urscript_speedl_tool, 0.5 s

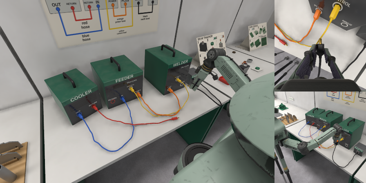R 384 557 734, -19 97 12, 57 1 82, 23. Base. Camera 1552, 0 63 77, 100 0 0

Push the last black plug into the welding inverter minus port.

speedl(in_tool([0.032, 0.122, 0.152, -0.18, 0.00, 0.76]), a=5)
rq_move(254)
set_base([0.000, 0.000, 0.000])
